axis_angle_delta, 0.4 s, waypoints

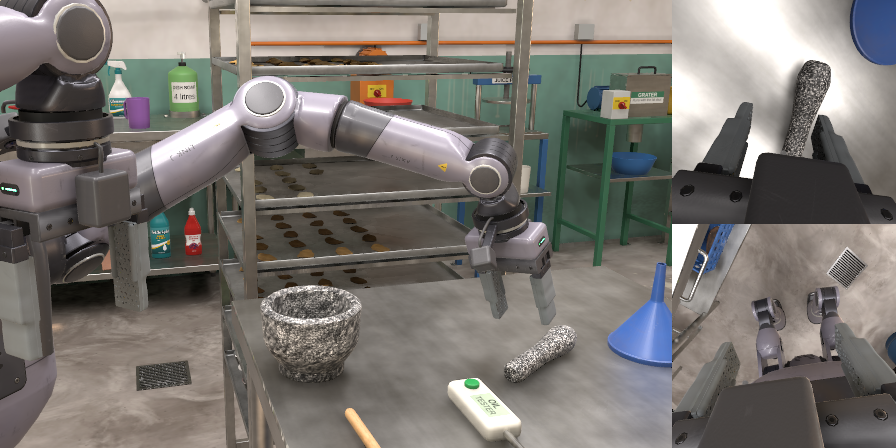R 340 25 221, 0 0 -100, 0 -100 0, 94. L 532 587 69, 19 27 -94, 97 -18 14, 59. Camera 765 -331 436, -48 84 -26, 87 49 0

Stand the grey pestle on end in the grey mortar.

right position: 0.0 0.0 0.0
left position: 2.3 -3.1 -0.9; rotation: -0.06 -0.06 -1.00 4.7
